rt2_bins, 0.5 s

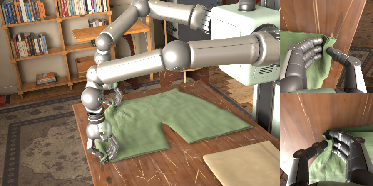R 573 -309 796, -5 0 -100, -100 -1 5, 4, tips 0 -5 136, 23 16 143, 0 16 143, -23 16 143. L 685 103 796, -5 1 -100, 100 0 -5, 10, tips 0 9 138, 23 -18 144, 0 -18 144, -23 -19 144. Base. Camera 800 1172 1509, -22 -88 -41, -96 28 -8

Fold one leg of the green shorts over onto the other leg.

0 124 128 128 128 128 128 229 128 113 137 128 133 131 128 133 131 128 133 131 124 128 128 128 128 128 248 128 136 134 128 127 130 128 127 130 128 127 130 128 128 128
